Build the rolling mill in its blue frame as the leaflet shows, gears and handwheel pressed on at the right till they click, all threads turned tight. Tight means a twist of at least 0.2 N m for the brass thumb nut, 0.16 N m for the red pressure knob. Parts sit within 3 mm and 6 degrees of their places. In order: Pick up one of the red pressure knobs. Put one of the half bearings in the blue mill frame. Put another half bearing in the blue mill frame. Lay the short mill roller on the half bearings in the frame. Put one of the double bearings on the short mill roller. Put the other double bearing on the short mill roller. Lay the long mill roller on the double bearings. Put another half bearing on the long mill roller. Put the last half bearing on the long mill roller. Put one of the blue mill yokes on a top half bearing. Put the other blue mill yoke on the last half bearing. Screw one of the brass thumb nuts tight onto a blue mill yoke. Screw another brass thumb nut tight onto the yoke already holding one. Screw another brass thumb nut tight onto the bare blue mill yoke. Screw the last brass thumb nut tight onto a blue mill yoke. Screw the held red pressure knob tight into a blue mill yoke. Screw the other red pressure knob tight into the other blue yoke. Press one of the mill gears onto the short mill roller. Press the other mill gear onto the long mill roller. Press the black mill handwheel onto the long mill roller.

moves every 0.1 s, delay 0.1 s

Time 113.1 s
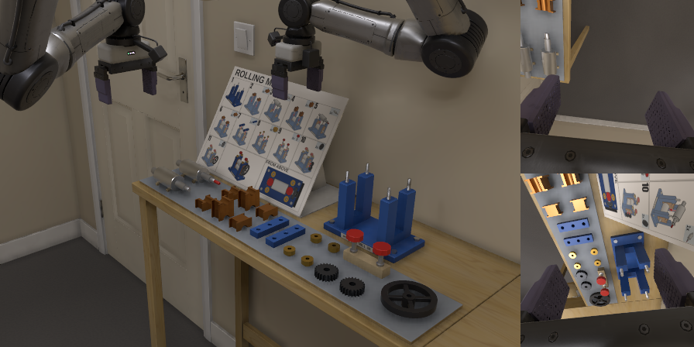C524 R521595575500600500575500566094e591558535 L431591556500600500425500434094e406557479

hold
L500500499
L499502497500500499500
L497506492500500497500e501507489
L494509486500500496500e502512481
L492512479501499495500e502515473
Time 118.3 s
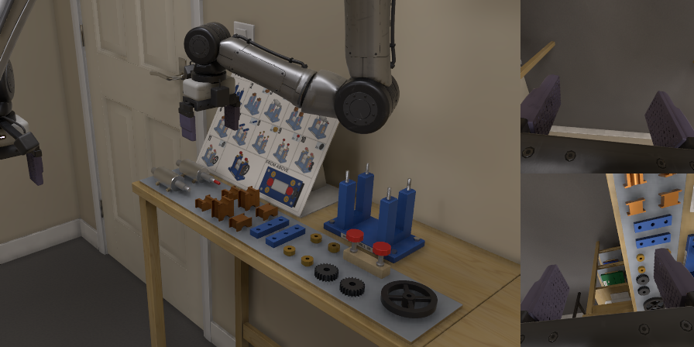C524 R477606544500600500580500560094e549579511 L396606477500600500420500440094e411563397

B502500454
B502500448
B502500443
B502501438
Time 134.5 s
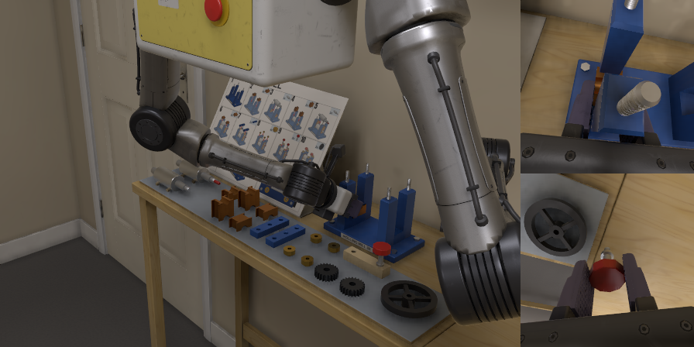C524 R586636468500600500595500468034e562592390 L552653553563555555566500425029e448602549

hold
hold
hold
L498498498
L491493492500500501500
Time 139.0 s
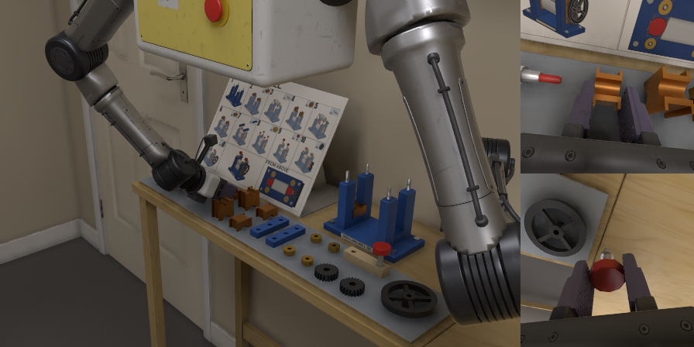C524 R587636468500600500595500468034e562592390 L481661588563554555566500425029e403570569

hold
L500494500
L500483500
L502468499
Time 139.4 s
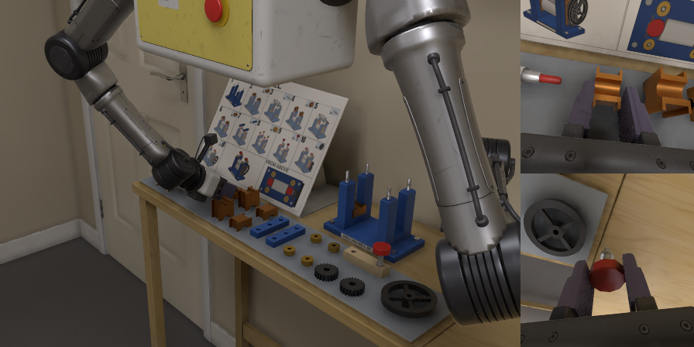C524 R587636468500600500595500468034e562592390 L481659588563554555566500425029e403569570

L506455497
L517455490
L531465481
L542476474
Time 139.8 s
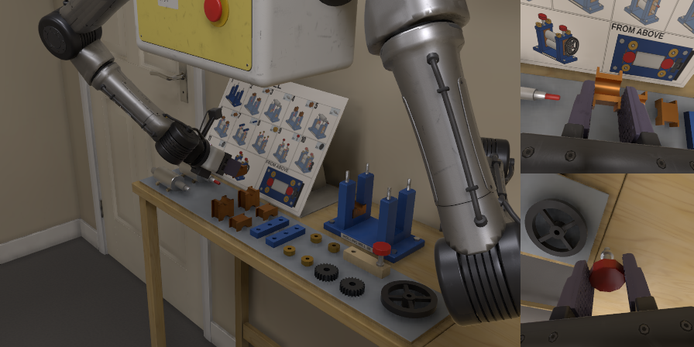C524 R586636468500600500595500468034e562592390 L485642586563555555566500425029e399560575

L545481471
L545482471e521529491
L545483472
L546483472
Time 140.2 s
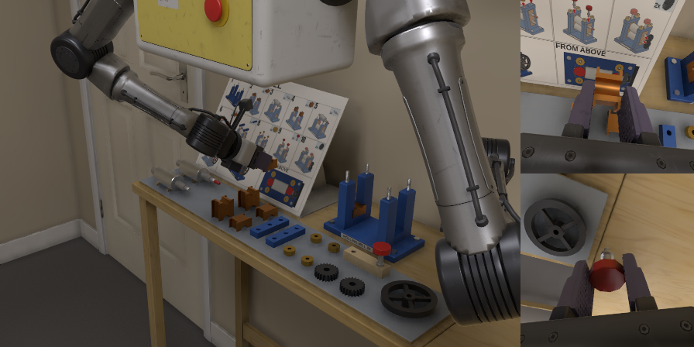C524 R586636468500600500595500468034e562592390 L504634573563554555566500425029e405570572

L545483471
L545482471
L545482471
L545483471
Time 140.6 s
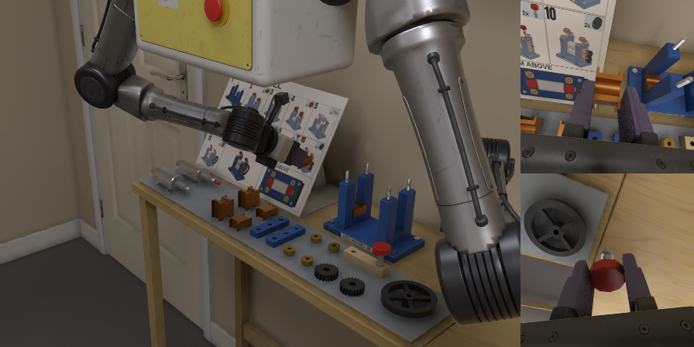C524 R587636468500600500595500468034e562592390 L524626561563554555566500425029e418584566

L545483471
R500500500501500500500 L545482472
L545482472
L545483471
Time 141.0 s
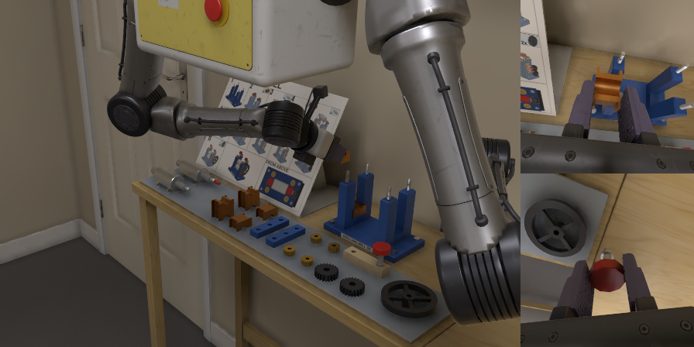C524 R587636468500600500595500468034e562592390 L545618548563554555566500425029e441599554

L545483471
L545486471
L544491472
L536507477
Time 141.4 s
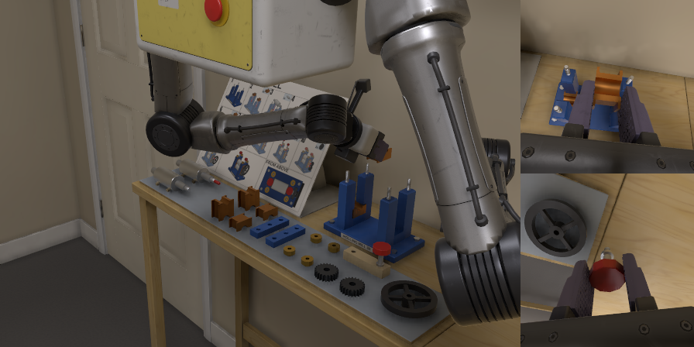C524 R587636468500600500595500468034e562592390 L564613536563554555566500425029e462604543

L521530486
L508542494
L500536499
L499523500
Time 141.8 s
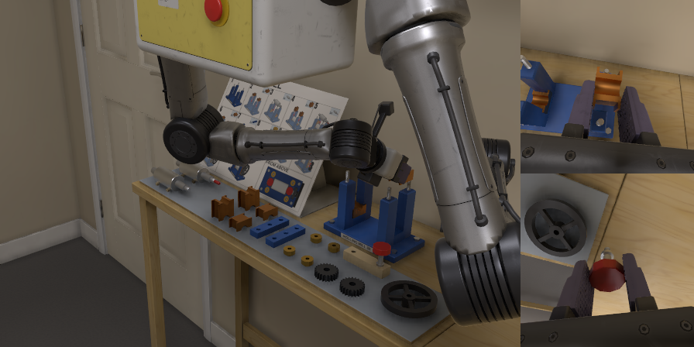C524 R586636468500600501595500468034e562592390 L571625532563554556566500425029e467605539

L499510500
hold
hold
hold
L500506501
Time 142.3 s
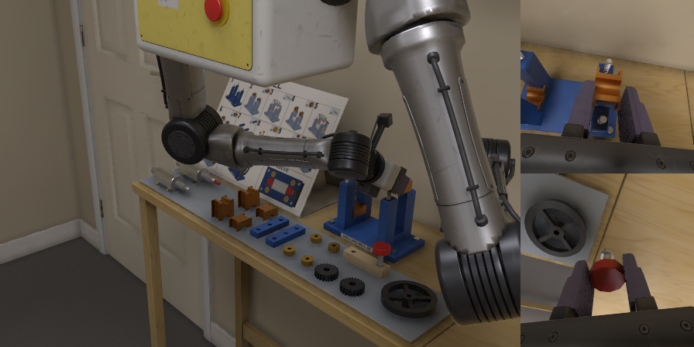C524 R587636468500600501595500468034e562592390 L570629532563554555566500424029e466605539

L500512500500501501500
L500516500
L500518500500500500500
L500521500
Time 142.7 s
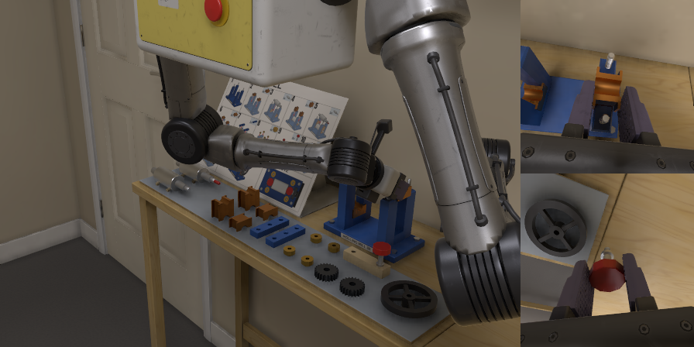C524 R586636468500600501595500468034e562592390 L570634532563555555565501424029e466605539

L500523499
L500523499
L500523499
L500523500
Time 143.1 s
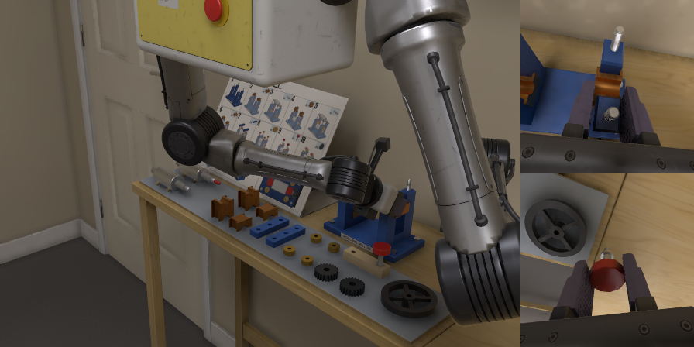C524 R586636468500600501595500468034e562592390 L570644532563555555565501424029e467605537

L500521500
L500517500
L500513500
L500507500
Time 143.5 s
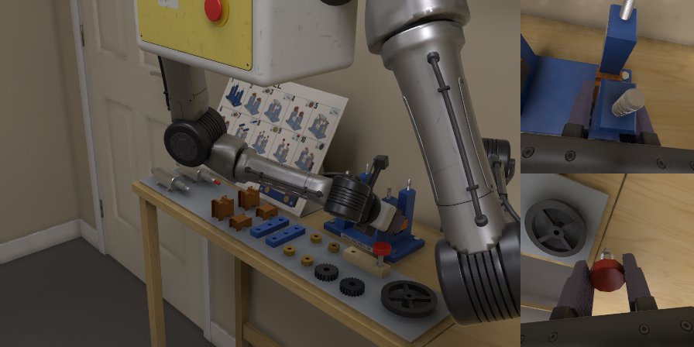C524 R586636468500600501595500468034e562592390 L570652532563555555565501424029e468605536

hold
hold
L500500500500500500500
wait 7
L500500500500500500510
L500500500500500500508
hold
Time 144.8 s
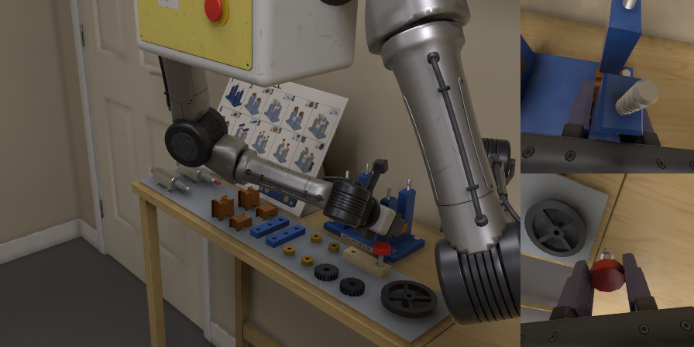C524 R587636468500600501595500468034e562592390 L570653532564554555565500424029e468605536

hold
hold
hold
hold
L495496496
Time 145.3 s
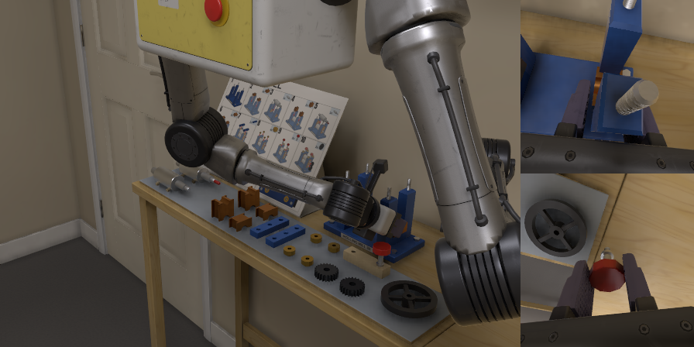C524 R587636468500600501595500468034e562592390 L570653532564554555565500424037e468605536

L488491489
L477483481
L469476476500499501518
L461476482498496501500
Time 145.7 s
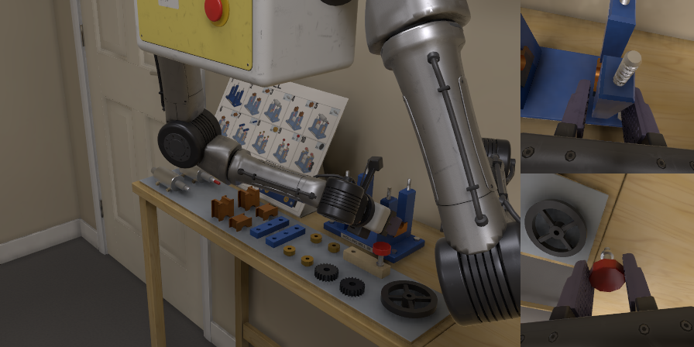C524 R587636468500600501595500468034e562592390 L564648526563555555565500424037e460606534

L454481496494492500500
L451490514491489500500
L452498528490486501500
L454503536489484501500
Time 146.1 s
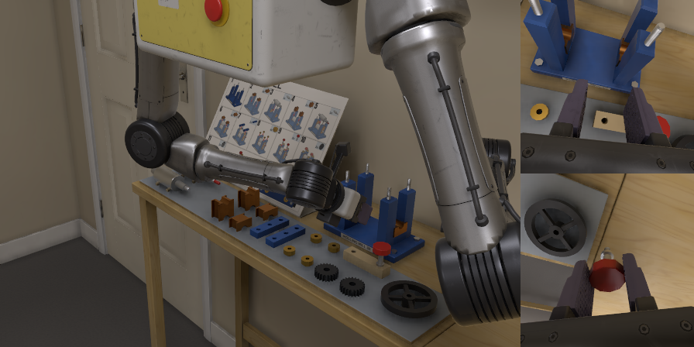C524 R586636468500600501595501468034e562592390 L544641526556561556574494433051e443604535

L456505537488483501500
L455506537488483501500
L456505536488484501500
L456505536488484501500
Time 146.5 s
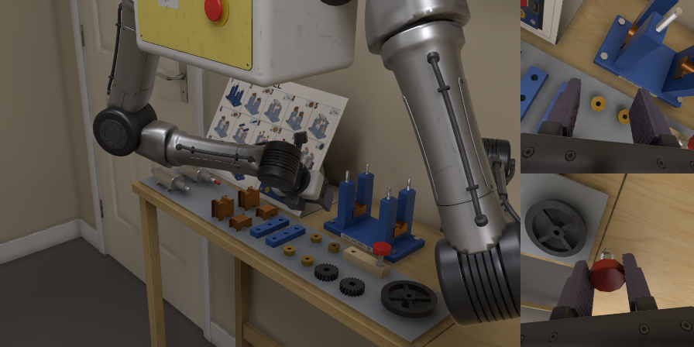C524 R587636468500600501595501468034e562592390 L528643540543570557586486452055e431600539

L456505536488484501500
L456505536489484501500
L456505536489484501500
L456505535488484501500
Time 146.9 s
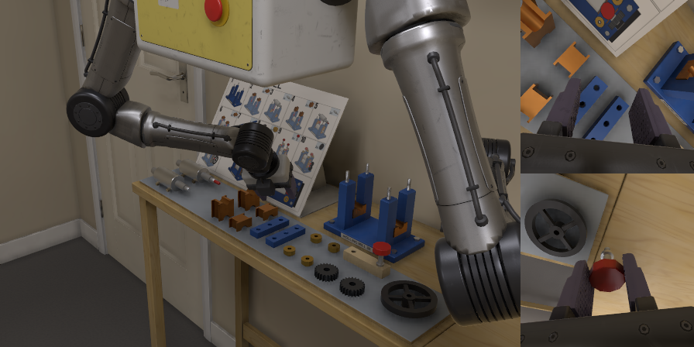C524 R587636468500600501595501468034e562592390 L509645555530580552595480476055e416592547

L456505535488484501500
L456504535488484501500
L456504535488484501500
L456504535488484501500
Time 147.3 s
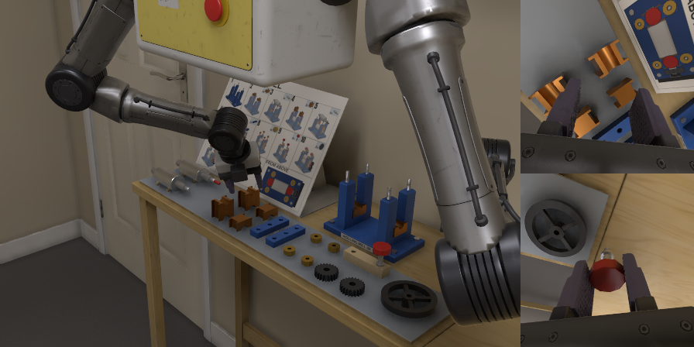C524 R587636468500600501595500468034e562592390 L490647570518589542598479503055e405580556

L456505535488484502500
L456505535488484502500
L457504535488484501500
L457503534488484501500e489466521
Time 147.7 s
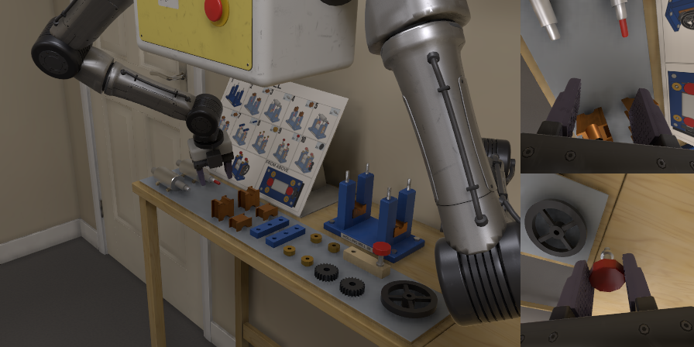C524 R587636468500600501595500468034e562592390 L469649587507596526593485532055e395561569

L457504533488484501500e493468520
L457504533488485501500e497469521
L458503534488485501500e500472520
L464503529490486501500
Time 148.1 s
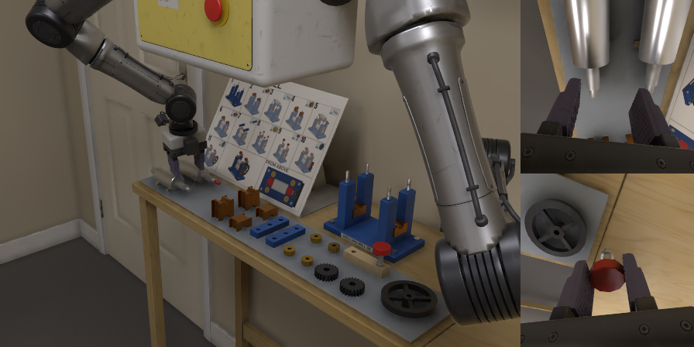C524 R587636468500600501595500468034e562592390 L453651599502599512585492552055e393551575

L474502521492490500500
L485501511495494500500
L494500505
hold
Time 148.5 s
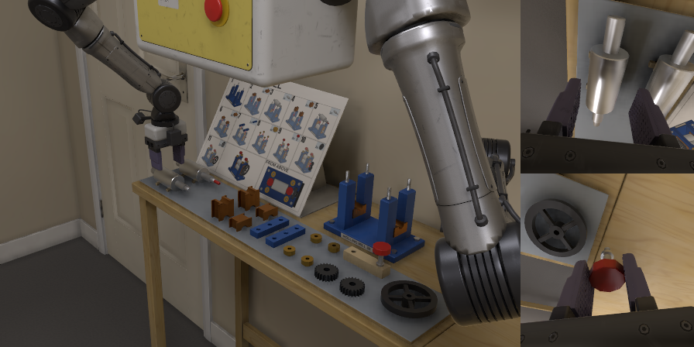C524 R586636468500600501595500468034e562592390 L441651609501600500576499565055e394545580

hold
hold
hold
L500508499
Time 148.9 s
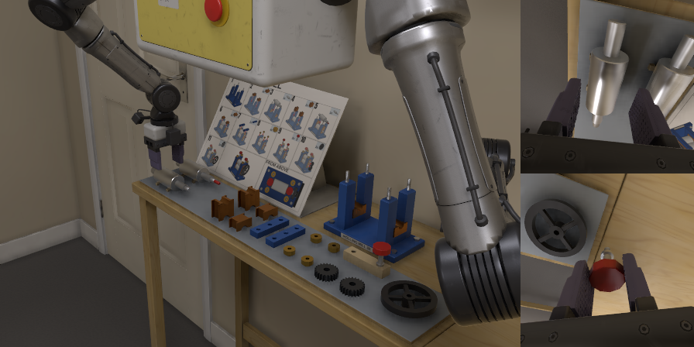C524 R587636468500600501595500468034e562592390 L441652609500600500575500566055e394545580

L499515499
L499519498
L499519500
L500517500
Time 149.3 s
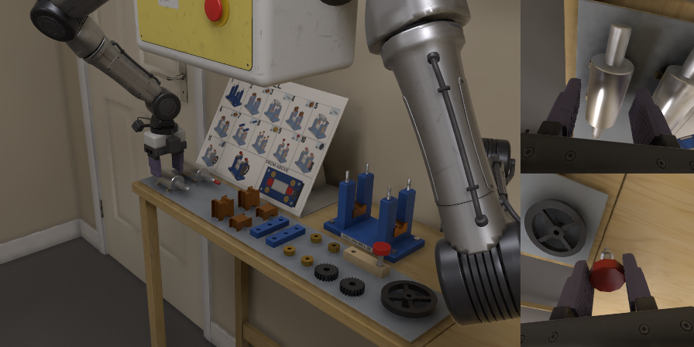C524 R586636468500600501595500468034e562592390 L440659609500600500576500566055e395552577

L500515500
L500509500
hold
hold
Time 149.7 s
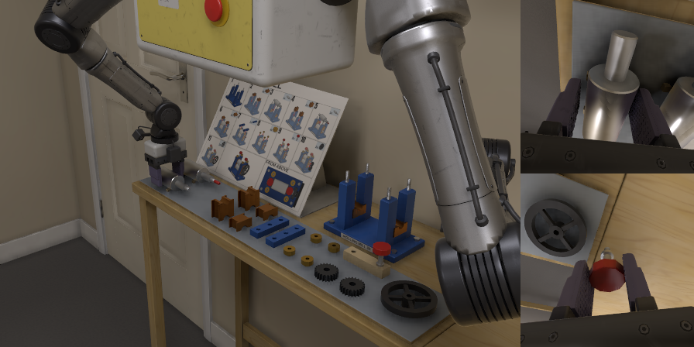C524 R587636468500600501595500468034e562592390 L440663609500600500576500566055e397556575

L500500500500500500460
L500500500500500500460
L500500500500499500460
hold
L500500500500500500460
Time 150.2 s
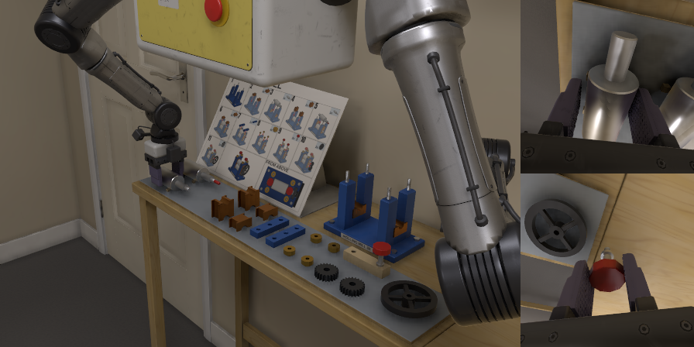C524 R587636468500600501595500468034e562592390 L440663609500600500575500566049e397556575

L500500500500500500460
L500500500500500500490
L500500500500500500490
L500498500500500500490
L500488500
L503476499
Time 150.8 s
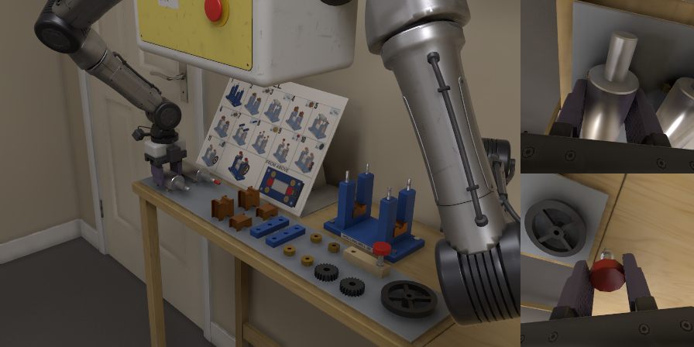C524 R587636468500600501595500468034e562592390 L440663609500600500575500566042e396555576

L517468494
L532465487
L543471478e502503500
L547478476e506517495
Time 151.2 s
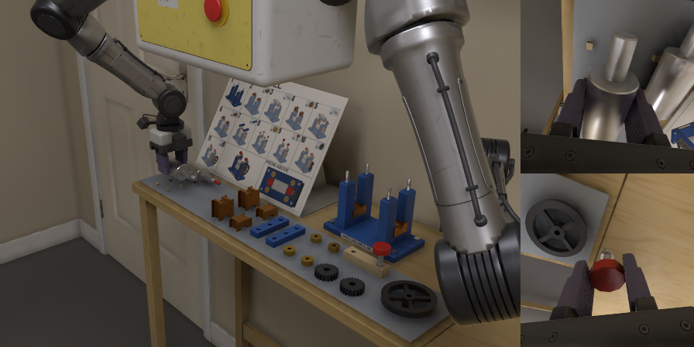C524 R587636468500600500595500468034e562592390 L449651604500600500575500566042e395550578

L548482475e511524495
L549481477e515525497
L549481477e518527497
L548482476e521529496
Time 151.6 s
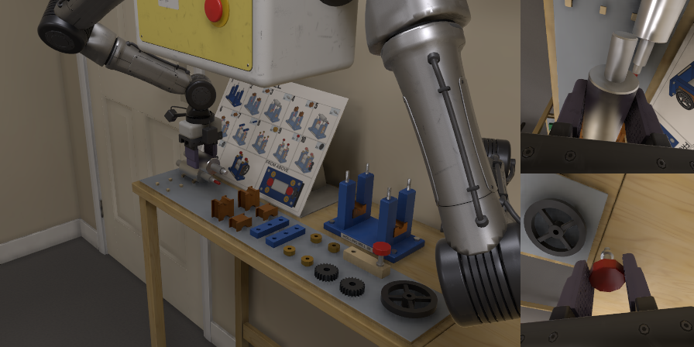C524 R587636468500600500595500468034e562592390 L467645595499600500575500566042e399558576

L548482475e525531496
L548482475
L549482476
L548481476
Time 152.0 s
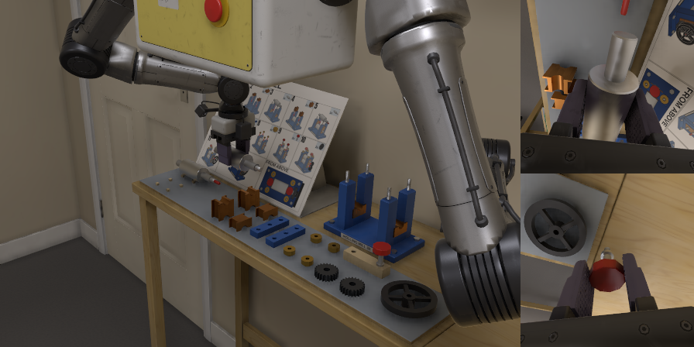C524 R587636468500600500595500468034e562592390 L490637583500600500575500566042e413575574

L548481475
L548482475500501500500
L549482475
L549481476e549525490
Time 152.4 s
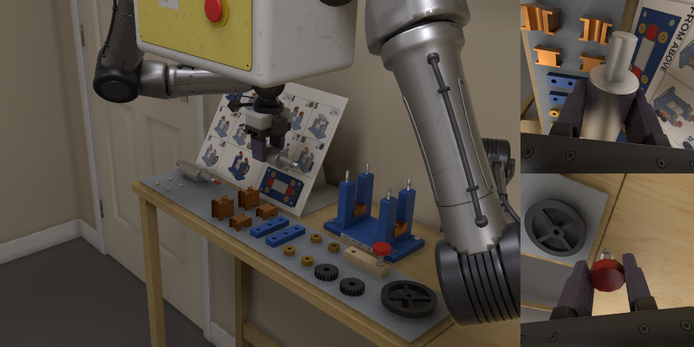C524 R586636468500600500595500468034e562592390 L507631574499600501575500566042e426584573

L548481476
L547482475
L548481476
L549481475499500499500e554503502
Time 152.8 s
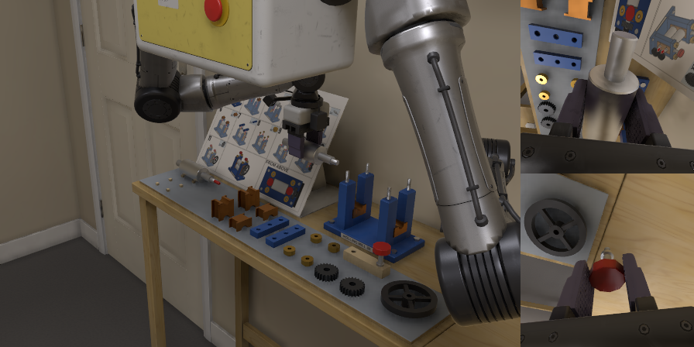C524 R586636468500600500595500468034e562592390 L528625563499600501576500566042e448593569

L549481475e554492514
L548482476e555485518
L547487477e554482516
L544496477e550482511
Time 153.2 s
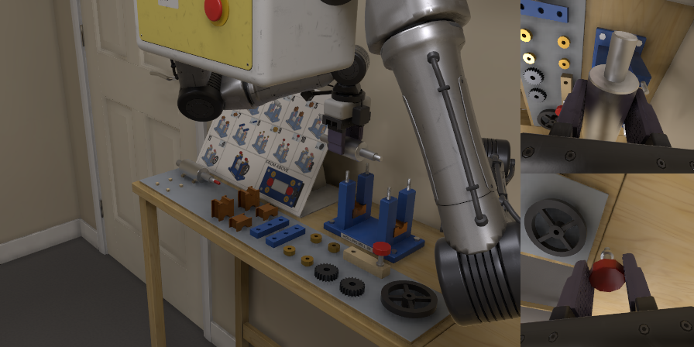C524 R586636468500600501595500468034e562591390 L551618551499600501576500566042e477590573

L531517484e530491502
L516536492e509502493
L504538498e498506492
L500527500
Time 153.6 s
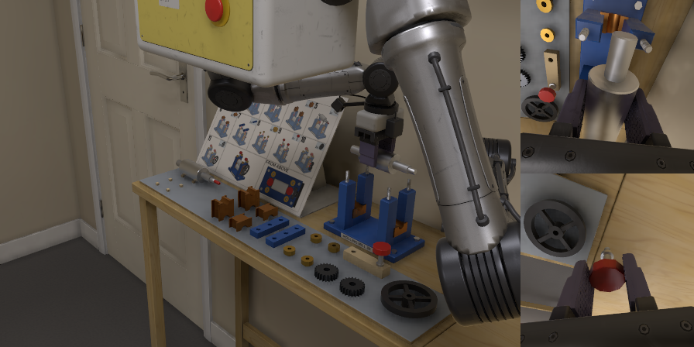C524 R587636468500600500595500468034e562592390 L562625546499600500576500566042e486588573

L501512501
hold
hold
hold
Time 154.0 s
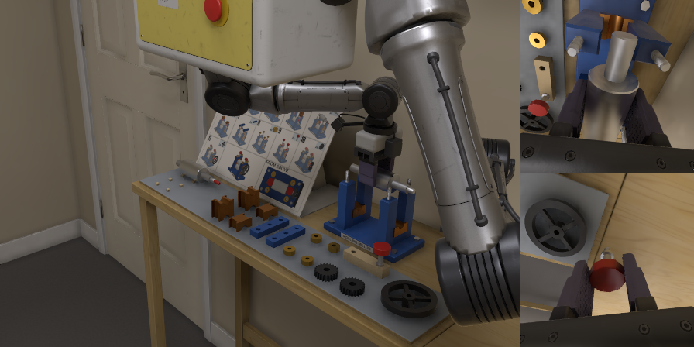C524 R586636468500600501595500468034e562592390 L562634545500600500576500566042e485589571

L500497501
hold
L500502501
L500510501
L500518501
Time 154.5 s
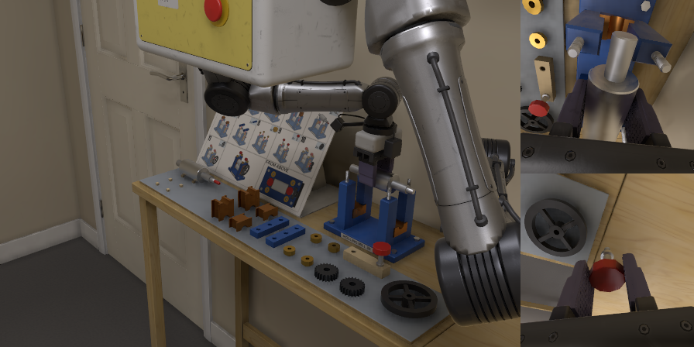C524 R586636468500600501595500468034e562592390 L562634546500600500576500566042e484589571

L500523500
L501524500
L501522500500499499500
L501517500
